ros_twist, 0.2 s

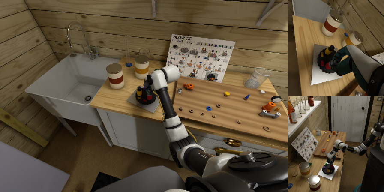R 535 -247 1013, 4 4 -100, 98 18 4, 16, tips 17 29 124, 23 61 126, 4 61 125, -10 43 56, -22 41 51. Base. Head -21 48. Camera 60 -30 1549, 62 -24 -74, -36 -93 0

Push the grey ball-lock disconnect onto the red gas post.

twist: {linear: {x: -0.002, y: -0.001, z: -0.023}, angular: {x: 0.00, y: 0.00, z: 0.00}}
gripper: {position: 0.001}
thumb: {thumb_x: 0.009, thumb_y: 0.003, thumb_z: -0.004}
index: {index_x: 0.000, index_y: 0.001, index_z: 0.005}
middle: {middle_x: 0.000, middle_y: -0.002, middle_z: -0.008}
ring: {ring_x: 0.000, ring_y: 0.000, ring_z: 0.000}
little: {little_x: 0.000, little_y: 0.000, little_z: 0.000}
cmd_vel: {linear: {x: 0.000, y: 0.000}, angular: {z: 0.00}}
head: {pan: 0.00, tilt: 0.00}
